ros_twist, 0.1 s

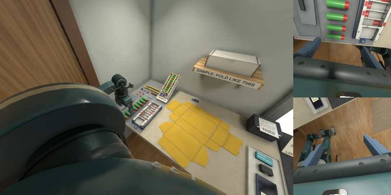R 284 -394 366, 0 0 -100, 0 -100 0, 110. L 281 465 102, 2 -2 -100, 5 -100 2, 110. Base. Head 47 41. Camera 87 62 577, 51 55 -66, 73 -68 0

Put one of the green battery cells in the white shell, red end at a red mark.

right_twist: {linear: {x: 0.000, y: 0.000, z: 0.000}, angular: {x: 0.00, y: 0.00, z: 0.00}}
right_gripper: {position: 0.110}
left_twist: {linear: {x: -0.031, y: 0.039, z: 0.002}, angular: {x: 0.06, y: 0.00, z: 0.18}}
left_gripper: {position: 0.110}
cmd_vel: {linear: {x: 0.000, y: 0.000}, angular: {z: 0.00}}
head: {pan: 0.00, tilt: 0.00}
